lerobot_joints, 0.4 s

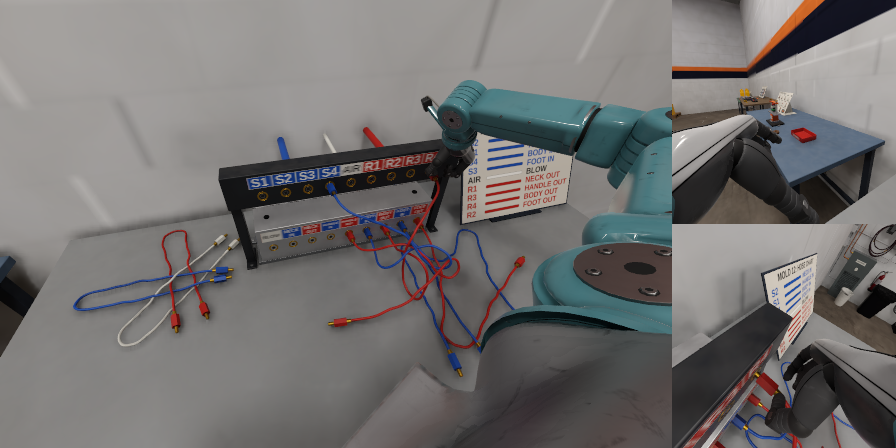R joints 67 92 -69 92 64 -81 122, 384 -651 1060, 36 12 -93, -37 -89 -26, 12, tips 17 28 107, 18 67 108, 6 42 73. L joints -36 42 38 134 19 -48 86, 394 476 1064, 68 -21 -70, -52 -82 -25, 72, tips 15 12 123, 16 -106 124, 6 -44 74. Torso joints 386. Base. Head -42 42. Camera 106 -56 1449, 55 -50 -67, -67 -74 0
{"right_j1.pos": 67.3, "right_j2.pos": 92.4, "right_j3.pos": -68.6, "right_j4.pos": 91.6, "right_j5.pos": 64.4, "right_j6.pos": -81.1, "right_j7.pos": 122.4, "right_grip.pos": 13, "right_thumb_x.pos": 17.3, "right_thumb_y.pos": 27.5, "right_thumb_z.pos": 106.9, "right_index_x.pos": 17.5, "right_index_y.pos": 66.8, "right_index_z.pos": 108.2, "right_middle_x.pos": 6.3, "right_middle_y.pos": 42.4, "right_middle_z.pos": 72.9, "left_j1.pos": -36.4, "left_j2.pos": 42.4, "left_j3.pos": 38.1, "left_j4.pos": 134.3, "left_j5.pos": 19.4, "left_j6.pos": -48.2, "left_j7.pos": 86.1, "left_grip.pos": 75, "left_thumb_x.pos": 15.2, "left_thumb_y.pos": 12.3, "left_thumb_z.pos": 123.0, "left_index_x.pos": 15.6, "left_index_y.pos": -105.5, "left_index_z.pos": 123.8, "left_middle_x.pos": 6.1, "left_middle_y.pos": -43.6, "left_middle_z.pos": 74.0, "t1.pos": 385.6, "forward.pos": 0.0, "left.pos": 0.0, "turn_left.pos": 0.0, "pan.pos": -42.0, "tilt.pos": 42.1}

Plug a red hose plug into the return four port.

{"right_j1.pos": 66.8, "right_j2.pos": 95.2, "right_j3.pos": -69.0, "right_j4.pos": 95.5, "right_j5.pos": 65.2, "right_j6.pos": -80.8, "right_j7.pos": 124.0, "right_grip.pos": 14, "right_thumb_x.pos": 16.7, "right_thumb_y.pos": 26.0, "right_thumb_z.pos": 106.3, "right_index_x.pos": 17.5, "right_index_y.pos": 66.5, "right_index_z.pos": 107.6, "right_middle_x.pos": 6.3, "right_middle_y.pos": 43.7, "right_middle_z.pos": 74.1, "left_j1.pos": -36.3, "left_j2.pos": 42.4, "left_j3.pos": 38.0, "left_j4.pos": 134.3, "left_j5.pos": 19.4, "left_j6.pos": -48.2, "left_j7.pos": 86.1, "left_grip.pos": 75, "left_thumb_x.pos": 15.2, "left_thumb_y.pos": 11.9, "left_thumb_z.pos": 123.1, "left_index_x.pos": 15.8, "left_index_y.pos": -105.7, "left_index_z.pos": 124.2, "left_middle_x.pos": 6.2, "left_middle_y.pos": -43.6, "left_middle_z.pos": 73.9, "t1.pos": 385.6, "forward.pos": -0.1, "left.pos": 0.1, "turn_left.pos": 0.0, "pan.pos": -41.9, "tilt.pos": 42.1}
